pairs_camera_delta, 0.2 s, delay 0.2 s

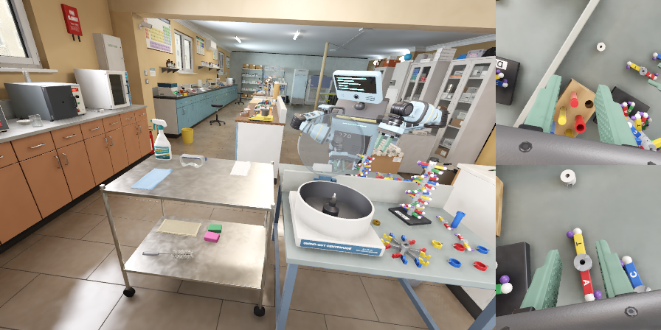R 611 30 1377, -6 95 -31, -100 -6 0, 36. L 704 -95 1099, -31 89 33, -25 -41 88, 36. Base. Camera 618, 6 -92 -40

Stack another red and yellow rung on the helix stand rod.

R: position x=+0 y=+42 z=+11 rotation rx=-0.1 ry=-0.4 rz=-0.2 | L: position x=+0 y=+0 z=+0 | base forward=+0 left=+0 turn_left=+0.0
